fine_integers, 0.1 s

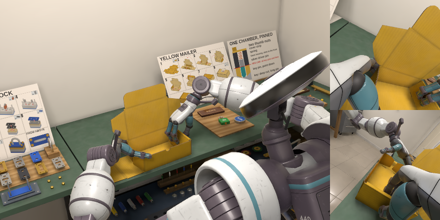R 791 -61 924, -1 10 -100, -3 99 10, 16, tips 22 41 152, 29 77 153, 6 78 152. L 782 145 940, 1 -88 -47, -98 -9 16, 119, tips 25 32 142, 29 -147 141, 5 -149 143. Base. Camera -561 690 1849, 80 -40 -45, -47 -88 -5
79091,-6096,92386,498,-31295,-1504,1624,2187,4114,15211,2932,7736,15313,614,7820,15248,78229,14512,93956,16787,-13879,8358,11900,2505,3219,14163,2935,-14746,14103,549,-14853,14285,0,0,0

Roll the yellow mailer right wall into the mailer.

79091,-6112,92185,498,-31302,-1368,1633,2186,4136,15192,2832,7736,15313,514,7820,15248,78324,14448,93764,16783,-13948,8427,11900,2089,2901,14271,2943,-14623,14181,552,-14705,14357,-3,0,-1
